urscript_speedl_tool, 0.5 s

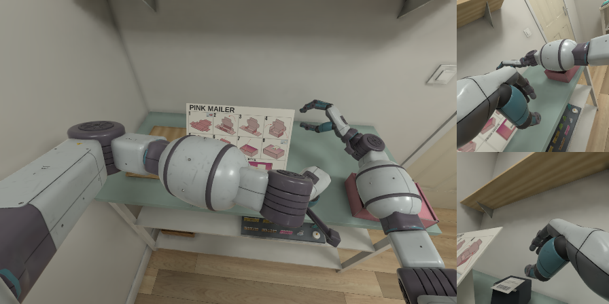R 325 492 662, -75 41 52, -2 -80 60, 39, tips 21 28 153, 30 87 155, 6 88 154. L 226 496 280, 15 98 16, -66 21 -72, 37, tips 22 -29 153, 30 -87 154, 6 -87 154. Base. Head 6 47. Camera 1483, 0 73 68, 100 0 0

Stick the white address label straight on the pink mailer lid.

speedl(in_tool([0.000, 0.000, 0.000, 0.00, 0.00, 0.00]), a=5) # right
rq_move(171) # right
set_thumb([0.000, 0.000, 0.000]) # right
set_index([0.000, 0.000, 0.000]) # right
set_middle([0.000, 0.000, 0.000]) # right
speedl(in_tool([0.000, 0.000, 0.000, 0.00, 0.00, 0.00]), a=5) # left
rq_move(175) # left
set_thumb([0.000, 0.000, 0.000]) # left
set_index([0.000, 0.000, 0.000]) # left
set_middle([0.000, 0.000, 0.000]) # left
set_base([0.002, 0.109, -0.003])
set_head([0.00, 0.00])
